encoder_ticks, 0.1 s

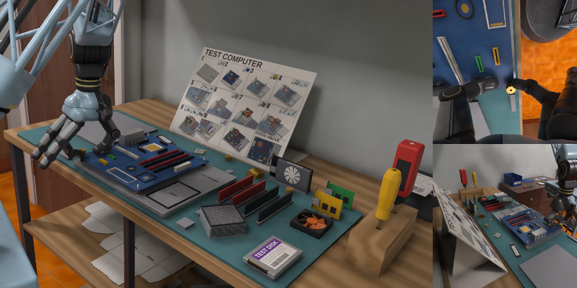R joints 3 35 59 123 -40 46 -101, 423 369 43, -4 1 -100, -100 -5 4, 24, tips 0 -24 158, 30 123 159, 0 23 160, -30 121 160. Torso joints 463. Base. Camera 79 -598 514, 57 72 -39, 80 -59 8
2084,2448,2720,3450,1590,2569,894,24,0,-24,158,30,123,159,0,23,160,-30,121,160,463,0,0,2048

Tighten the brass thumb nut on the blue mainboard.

2056,2458,2712,3432,1587,2576,909,22,0,-24,158,30,124,158,0,21,160,-30,124,157,463,0,0,2048
